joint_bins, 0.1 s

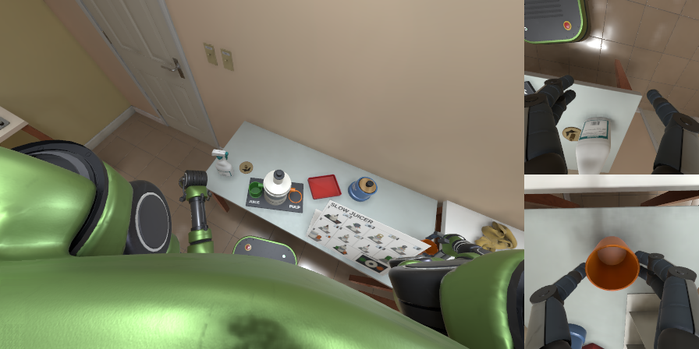R joints 71 27 53 39 -63 106, 322 -738 77, 0 0 -100, -98 19 0, 62, tips 0 -39 145, 12 39 147, -12 40 147. L joints 25 -20 115 -34 -73 -120, 319 397 126, 0 0 -100, 15 99 0, 103, tips 0 60 146, 12 -60 147, -12 -60 147. Torso joints 667. Base. Camera 92 11 964, 43 10 -90, 22 -97 0

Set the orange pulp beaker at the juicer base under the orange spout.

125 122 147 126 117 136 95 128 128 128 128 128 128 128 128 128 128 128 128 128 128 128 209 128 128 128 128 128 128 128 128 128 128 128 128 128
